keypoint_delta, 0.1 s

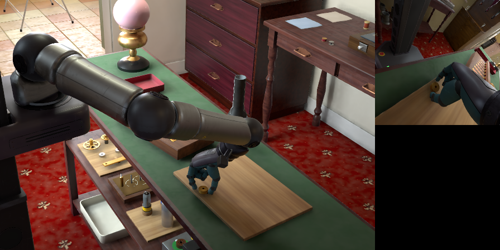R 60 915 1202, 0 100 0, -90 -1 44, 19, tips 15 23 124, 15 71 125, 6 43 74, -10 40 66, -21 39 59. Base. Camera 940, 1 51 86, 100 -2 0

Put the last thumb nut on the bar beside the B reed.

R500500500495500502505500498t501504500i500496500m500500500r500500500l500500500 B500500500
